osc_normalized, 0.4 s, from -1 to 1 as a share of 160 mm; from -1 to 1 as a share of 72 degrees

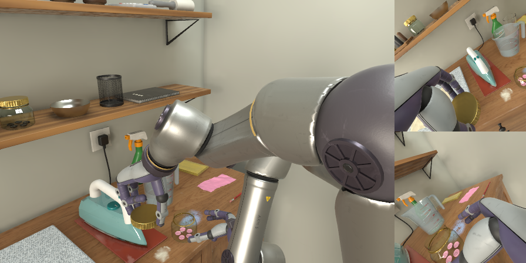R 481 -6 55, 91 19 -36, 21 -98 1, 103, tips 17 -8 137, 28 111 138, 6 112 138, -11 31 88. L 461 218 239, 0 -1 -100, -100 -3 0, 60, tips 17 -12 137, 26 -88 138, 5 -88 138, -11 -27 71. Camera 61 556 603, 58 -74 -33, -79 -61 0

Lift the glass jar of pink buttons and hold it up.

[0.228, 0.018, -0.113, 0.000, 0.000, 0.000, -0.62, 0.001, 0.085, 0.008, -0.004, -0.036, 0.005, 0.000, -0.040, 0.000, 0.001, -0.007, -0.026, 0.000, 0.000, 0.000, 0.000, 0.000, 0.000, 0.14, 0.000, 0.000, 0.000, 0.000, 0.000, 0.000, 0.000, 0.000, 0.000, 0.000, 0.000, 0.000]
